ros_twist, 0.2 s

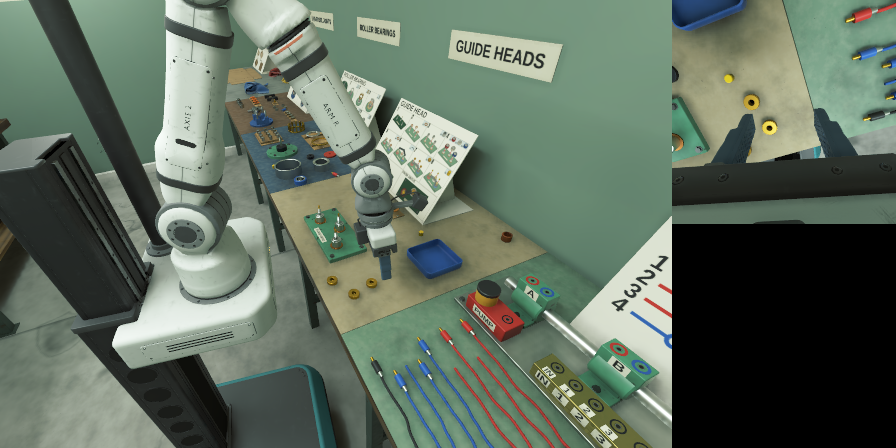R 412 -73 134, 11 0 -99, -7 -100 -1, 62. Base. Camera 222 -574 637, 15 79 -59, 97 -23 -6

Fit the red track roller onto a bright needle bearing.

twist: {linear: {x: 0.056, y: -0.231, z: -0.002}, angular: {x: -0.01, y: -0.07, z: -0.30}}
gripper: {position: 0.062}
cmd_vel: {linear: {x: 0.000, y: 0.000}, angular: {z: 0.00}}
